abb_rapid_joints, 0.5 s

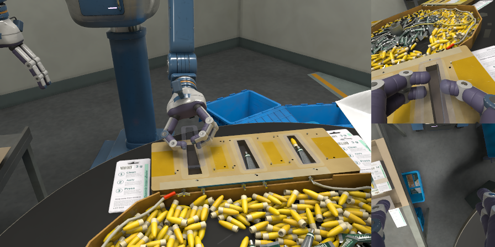R joints 131 -17 65 12 -64 -81, 642 -83 181, 0 -1 -100, 1 100 -1, 126, tips 0 -75 146, 12 74 147, -12 74 147. L joints 114 14 88 -1 37 65, 756 348 68, 87 14 -47, 1 -96 -29, 14, tips 0 17 129, 12 -11 129, -12 -15 131. Torso joints 656. Camera 1341 406 460, -86 -10 -49, -9 100 -5
T_ROB_R: MoveAbsJ [130.6,-17.3,64.9,11.7,-63.9,-81.1], vmax, fine, tool0;
T_ROB_R: g_MoveTo 126.1;
T_ROB_R: Set_thumb [0.0,-74.9,145.6];
T_ROB_R: Set_index [11.5,73.6,146.7];
T_ROB_R: Set_middle [-11.5,73.6,146.7];
T_ROB_L: MoveAbsJ [114.4,14.2,88.0,-1.0,37.3,65.3], vmax, fine, tool0;
T_ROB_L: g_MoveTo 13.6;
T_ROB_L: Set_thumb [0.0,17.3,129.2];
T_ROB_L: Set_index [11.5,-11.5,129.4];
T_ROB_L: Set_middle [-11.5,-15.4,130.8];
Set_torso [655.6];

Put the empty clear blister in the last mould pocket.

T_ROB_L: MoveAbsJ [111.7,13.8,85.9,-1.4,37.8,66.3], vmax, fine, tool0;
T_ROB_L: g_MoveTo 9.6;
T_ROB_L: Set_thumb [0.0,15.4,128.5];
T_ROB_L: Set_index [11.5,-11.3,129.5];
T_ROB_L: Set_middle [-11.5,-11.9,129.4];
